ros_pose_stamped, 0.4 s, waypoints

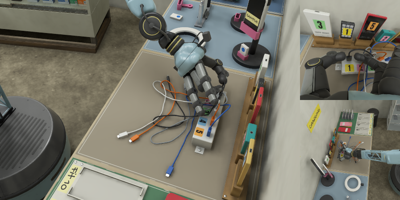R 1008 95 74, 87 -18 -46, -12 -98 15, 22, tips 0 -24 158, 30 124 157, 0 21 160, -30 124 157. Camera 1022 -598 721, -23 64 -73, 94 33 -1
pose: {position: {x: 1.0082, y: 0.0949, z: 0.0743}, orientation: {x: 0.854, y: -0.016, z: 0.512, w: 0.095}}
gripper: {position: 0.0216}
thumb: {thumb_x: 0.0000, thumb_y: -0.0236, thumb_z: 0.1581}
index: {index_x: 0.0303, index_y: 0.1245, index_z: 0.1571}
middle: {middle_x: 0.0000, middle_y: 0.0213, middle_z: 0.1603}
ring: {ring_x: -0.0303, ring_y: 0.1245, ring_z: 0.1568}

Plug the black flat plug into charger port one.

pose: {position: {x: 1.0076, y: 0.0904, z: 0.0703}, orientation: {x: 0.853, y: -0.012, z: 0.512, w: 0.096}}
gripper: {position: 0.0118}
thumb: {thumb_x: 0.0000, thumb_y: -0.0230, thumb_z: 0.1582}
index: {index_x: 0.0303, index_y: 0.1249, index_z: 0.1574}
middle: {middle_x: 0.0000, middle_y: 0.0131, middle_z: 0.1602}
ring: {ring_x: -0.0303, ring_y: 0.1245, ring_z: 0.1567}
